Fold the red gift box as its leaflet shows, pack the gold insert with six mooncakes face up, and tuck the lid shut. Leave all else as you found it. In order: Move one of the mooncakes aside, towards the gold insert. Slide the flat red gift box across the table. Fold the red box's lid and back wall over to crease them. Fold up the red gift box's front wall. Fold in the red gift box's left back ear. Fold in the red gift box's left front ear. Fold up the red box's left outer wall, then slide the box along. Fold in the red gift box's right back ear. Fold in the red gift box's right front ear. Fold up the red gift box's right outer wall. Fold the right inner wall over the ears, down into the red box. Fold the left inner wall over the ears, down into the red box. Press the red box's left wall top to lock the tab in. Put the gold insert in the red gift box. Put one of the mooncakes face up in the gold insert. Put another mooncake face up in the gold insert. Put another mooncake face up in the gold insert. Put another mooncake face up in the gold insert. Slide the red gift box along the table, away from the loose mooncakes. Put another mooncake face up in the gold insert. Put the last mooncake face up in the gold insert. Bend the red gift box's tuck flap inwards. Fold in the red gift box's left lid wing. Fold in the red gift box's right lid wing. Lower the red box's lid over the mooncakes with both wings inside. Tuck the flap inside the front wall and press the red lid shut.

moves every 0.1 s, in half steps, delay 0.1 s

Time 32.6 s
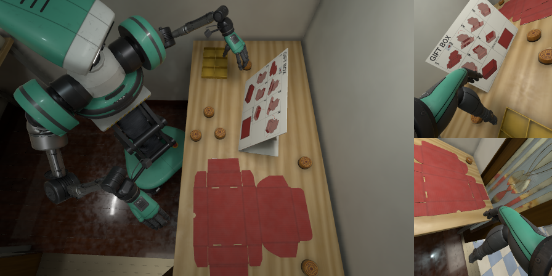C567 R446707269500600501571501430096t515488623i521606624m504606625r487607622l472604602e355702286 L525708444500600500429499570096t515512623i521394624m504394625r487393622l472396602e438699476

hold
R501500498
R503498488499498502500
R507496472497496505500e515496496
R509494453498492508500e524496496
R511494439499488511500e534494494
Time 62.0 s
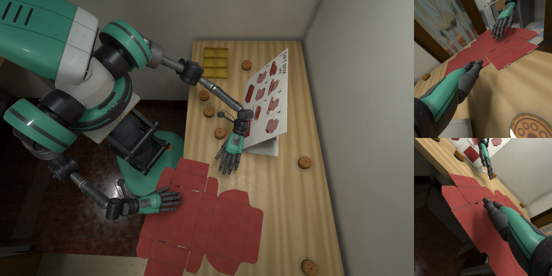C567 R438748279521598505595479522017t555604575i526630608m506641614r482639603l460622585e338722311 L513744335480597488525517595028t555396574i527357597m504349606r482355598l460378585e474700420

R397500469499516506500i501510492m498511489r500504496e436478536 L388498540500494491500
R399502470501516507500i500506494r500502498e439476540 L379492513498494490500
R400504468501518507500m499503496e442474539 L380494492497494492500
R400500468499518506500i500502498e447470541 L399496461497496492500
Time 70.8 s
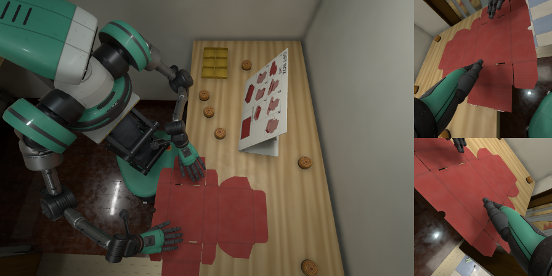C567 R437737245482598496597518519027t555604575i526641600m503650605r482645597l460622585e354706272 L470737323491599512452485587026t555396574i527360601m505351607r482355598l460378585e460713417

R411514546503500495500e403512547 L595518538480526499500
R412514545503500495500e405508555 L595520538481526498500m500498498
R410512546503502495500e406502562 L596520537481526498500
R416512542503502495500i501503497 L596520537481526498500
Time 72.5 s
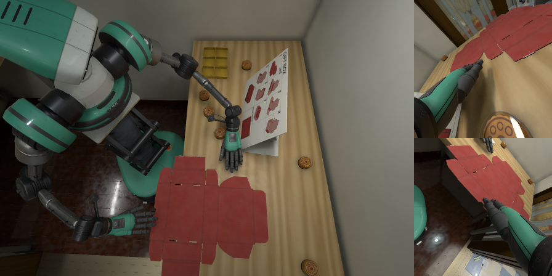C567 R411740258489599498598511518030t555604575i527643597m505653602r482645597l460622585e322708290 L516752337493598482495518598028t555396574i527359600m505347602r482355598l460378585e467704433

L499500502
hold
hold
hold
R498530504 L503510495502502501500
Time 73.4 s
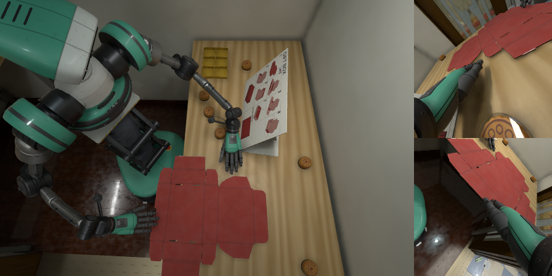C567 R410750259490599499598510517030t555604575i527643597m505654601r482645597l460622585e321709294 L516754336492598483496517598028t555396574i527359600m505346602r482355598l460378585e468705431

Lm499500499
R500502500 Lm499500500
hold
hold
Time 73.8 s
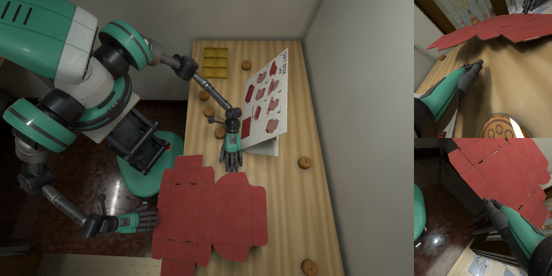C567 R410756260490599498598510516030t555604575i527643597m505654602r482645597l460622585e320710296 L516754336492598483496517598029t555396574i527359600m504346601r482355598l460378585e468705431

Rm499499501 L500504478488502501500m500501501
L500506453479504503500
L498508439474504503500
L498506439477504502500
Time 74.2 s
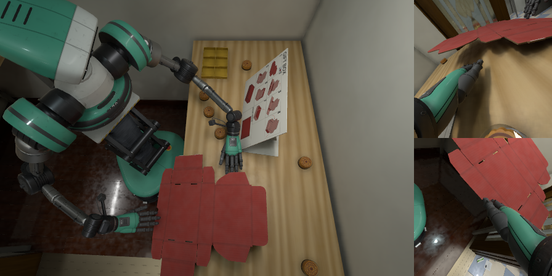C567 R410756260490599498598510516030t555604575i527643597m504653602r482645597l460622585e320710296 L516755330490596474497526597028t555396574i527359600m504347602r482355598l460378585e467706428

L494504437482504500500
R500498500 L494500437487504500500
R498486499499502497500 L492500438488502501500
R502472501501502494500 L493500441488502501500
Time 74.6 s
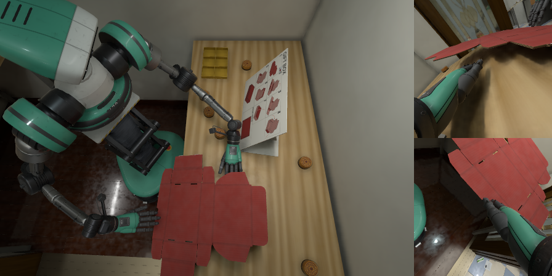C567 R410755260490599498598510516030t555604575i527643597m504653602r482645597l460622585e320710296 L515756317488592463500537593028t555396574i527359600m504347602r482355598l460378585e466709417

R513454506502500486500 L494500462
R532448517504498482500
R558468532503498479500 L500500500
R581496548502496481500m501501499e541528511
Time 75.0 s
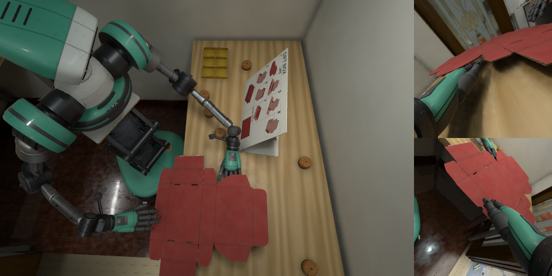C567 R414747262500600500599500516030t555604575i527643597m504653603r482645597l460622585e320710297 L514756310488591460500541591028t555396574i527359600m504347602r482355598l460378585e466709410

R595512556504494482500e553534514
R599516558504494482500
R596516559504494482500 Lm501499500
R591518556502494481500
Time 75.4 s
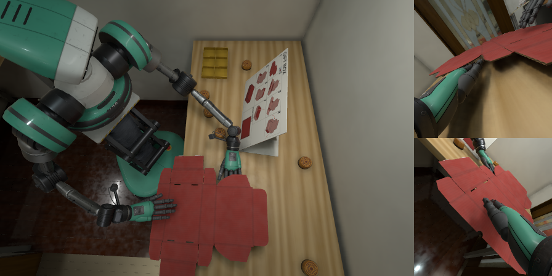C567 R433749273512599503597488520030t555604575i527643597m505654602r482645597l460622585e329716299 L514756310488591460500541591028t555396574i527359600m504347602r482355598l460378585e465709410

R571528542502496486500
R545542526502498492500 Lm500499499
R515554511 Lm500500499
R496558505501500498500m500498502 Li500498497m500499498
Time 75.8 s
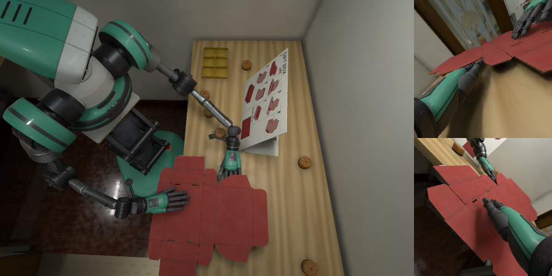C567 R446755280520598505595479522031t555604575i527644597m504656599r482646596l460622585e338720302 L514756310488591460500541591029t555396574i526359600m505346601r482355598l460378585e465709410

R488548501m500496505 Lm499500500
Lm499500500
Rm501492511r501496505 Li501496495
R491524500498498513500m501491512r501495506 Li501495494m500501501
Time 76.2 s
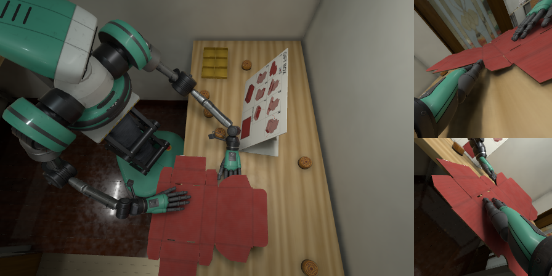C567 R446759281526596505594474521036t555604575i526648590m503660593r482650591l460623584e336720304 L514756311488591460500540591028t555396574i526361602m504346602r482355598l460378585e465709410

Ri501494508m501489513r501493509 Li501495493
Ri501493508m502489513r501492510 Li501495492
Ri501492509m502488514r502491511 L501492498504502502500i501495492
Ri501491510m502490512r501492509l500499501 L498480499517504501500i501495491
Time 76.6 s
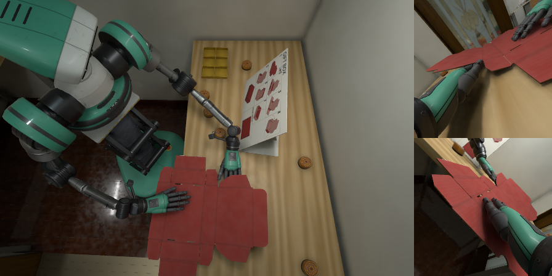C567 R446759281527596504594473521035t555604575i527648591m504659595r482649592l460623585e336720304 L514756311488591460500540591028t555396574i527360601m504347602r482355598l460378585e465709410

R490524502i501490511m502489513r501492510 L496466498530506503500i501494491
Ri501490511m502488514r501491510 L494458499534508503500i500494490
Ri501490511m502487514r502491511l500501500 L488458497530510503500i500497493
Ri501490512m502486515r502490511 L475456497518516504500i501497493
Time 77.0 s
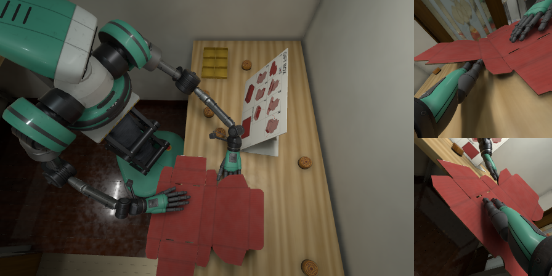C567 R446758280528596504594472521033t555604575i527646593m504658596r482648594l460622585e336720305 L513750312485596478504523597030t555396574i527355593m504347602r482355598l460378585e470704410

Rm502486515r502490511 L460458496508518506500
Rm502486514 L445468498502518505500i501498497
Rm502486515r501491510 L437484501501516503500i501499499
Ri500490510m502486515 L432502508i502499501
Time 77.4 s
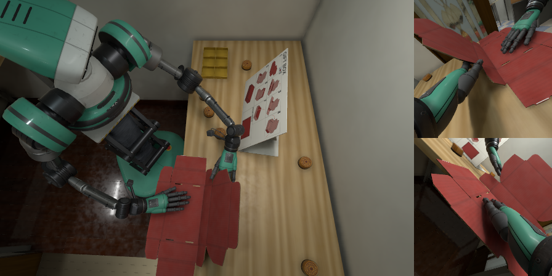C567 R446758281528596504594472521032t555604575i527645595m504656599r482646597l460623585e336720305 L505743312480597485513518597031t555396574i525353589m504347602r482355598l460378585e473701409

Ri500490510m502485515r502491509 L431512514503504495500i504500502
Rm503484516r502490509 L431516520507500481500i504502504
Ri500490510m503484516 L432514521511500472500i505503505
Rm503484516 L436518518515500474500i505504506
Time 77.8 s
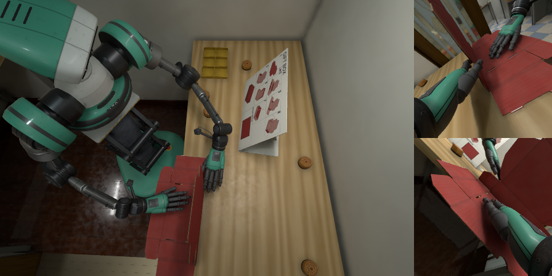C567 R447758281528596504594471521031t555604575i527644596m504655600r482645598l460623585e336720305 L493743315487598487515515598033t555396574i524350587m504347602r482355598l460378585e469705417

L450520512514502480500i506505508
Rm503483515r502491509 L472518507i506506509
L501508503502504501500i506506509
Rm503483515 L530498497493504514500
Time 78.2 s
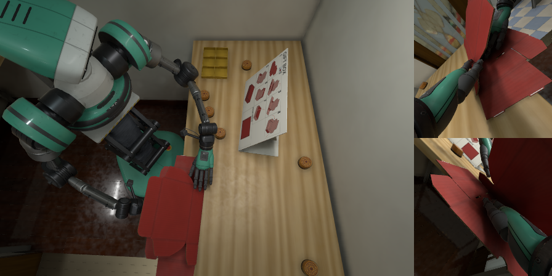C567 R447758281528596505594471521030t555604575i527643597m504654601r482644598l460623585e336720305 L485745317498600493516508598033t555396574i526350588m504347602r482355598l460378585e468706423

L554492488489504523500i505507509
Rm503483516 L569494480490504526500i502507509
L571496476494504522500i501507508
L572494479497500512500i500505506
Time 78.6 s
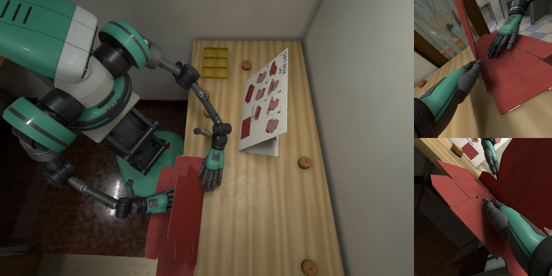C567 R447758281528596504594472521030t555604575i527643597m504654601r482644598l460623585e336720305 L495744314483597486516517597029t555396574i531357598m504347602r482355598l460378585e469705418

Rr502492508 L564492501501496503500i500501501
Rm503482516 L544496547i497498498
R490524502 L523500586i496497496
R496500505m503482517e515504492 L510502604i497497496
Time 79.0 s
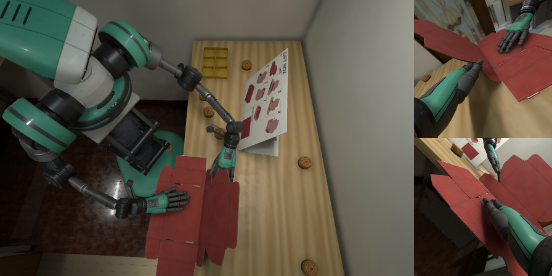C567 R447758280528596505593471521030t555604575i527643597m504654601r483644598l460623585e336720305 L506743318480597486514517597028t555396574i529359600m504347602r482355598l460378585e473702413

R494476504e515502487 L507500605
R481454498e501496483 L508502604
R460450486498502513500i499494505r501496504 L494502597500498500500
R430466471499504511500i500506494m501495504r499506494 L452506581500496496500
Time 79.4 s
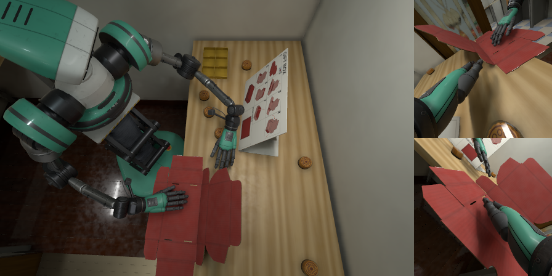C567 R445751280523597505595477521019t555604575i527635606m507639615r484636606l460623585e336720304 L507743339481597485514518597029t555396574i527357597m504347602r482355598l460378585e470702431

R407488462500506509500i500508492m498511490r498508492 L411506557500496491500e455484605
R395498459499508506500i500509492m497515486r498508492 L384500529500494491500
R396500457499508506500i500504496m498513487e429468524 L380494505500494491500
R396502457499508506500e436470527 L382494484500494491500
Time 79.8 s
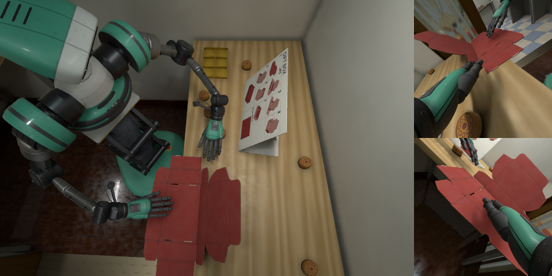C567 R427748273519598503597481517028t555604575i527643598m505649606r482644598l460623585e325715304 L490743349487598484511517598029t555396574i527357597m504347602r482355598l460378585e462699451

R399502456499508506500e442470528 L398496458500496491500
R398502458500508504500i500499500e446470530 L430502424500494491500
R402506460500506504500i500503496e457472530 L460504397498494490500
R413520463500506504500 L478510383498494490500
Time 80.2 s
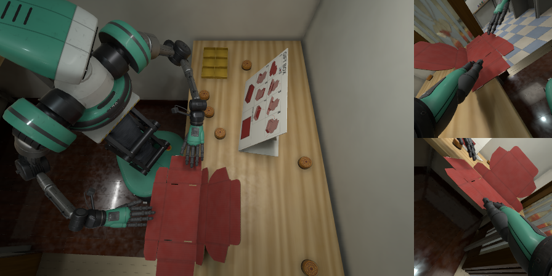C567 R406748265516599502598484512028t555604575i526639602m505653602r482645597l460623585e313709310 L473743339495599484508517598029t555396574i527357597m504347602r482355598l460378585e458702453

R436542472500506504500 L484512380498494490500
R467576486 L486512380499494488500
R490584498i500499500 L488512381499494488500
R500556500i501503496 L488512381499494488500
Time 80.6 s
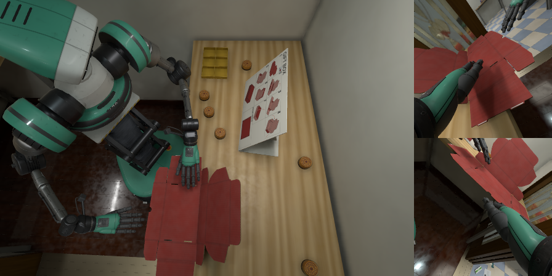C567 R395758260514599502599486509028t555604575i526641600m505653602r482645597l460623585e309707315 L470745315502599483505517598029t555396574i527357597m504347602r482355598l460378585e457713431

L488514381499494488500
L488512381497494488500
Ri500503496 L489510397498494490500e489496406
Ri500499500 L493506439e496494447
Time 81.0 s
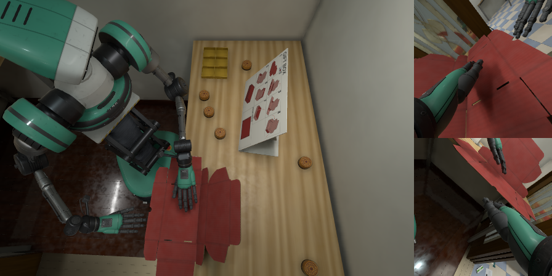C567 R395763260514599501599486509028t555604575i527641600m505653602r482645597l460623585e310708315 L468747291510598483502517599029t555396574i527357597m504347602r482355598l460378585e455716409

Ri500503496
hold
hold
hold
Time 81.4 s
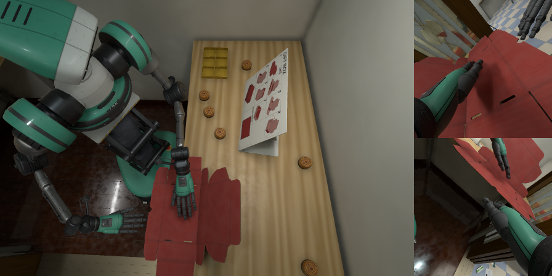C567 R395763260514599501599486509028t555604575i526641601m505653602r482645597l460623585e310708315 L467748287512598483501517598029t555396574i527357597m504347602r482355598l460378585e454715402

Ri500499500 L500502500
Ri500503497
L502502501
hold
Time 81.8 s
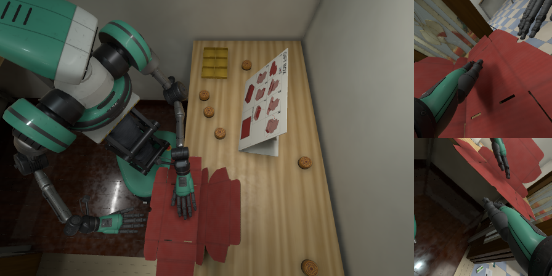C567 R395763260514599501599486509028t555604575i526641601m505653602r482645597l460623585e310708315 L467748287512598483501517598029t555396574i527357597m504347602r482355598l460378585e454715402

Ri500500499
Ri500500499
Ri500500499 L500500500
Ri501503496 L500502500
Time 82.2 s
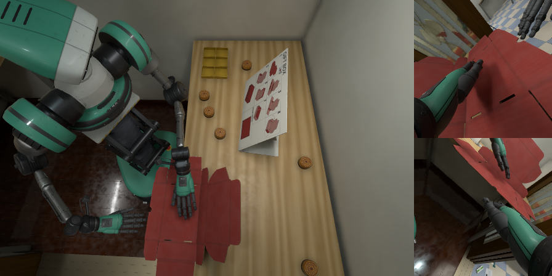C567 R395763260514599501599486509028t555604575i526640601m505653602r482645597l460623585e310708315 L467748287511598483501517598029t555396574i527357597m504347602r482355598l460378585e454715402

R513500495500498500500 L494510499500498500500
R531500490 L485522499
R544498488500496500500 L479530501500496500500
R546498487i500503496 L479534501499496497500
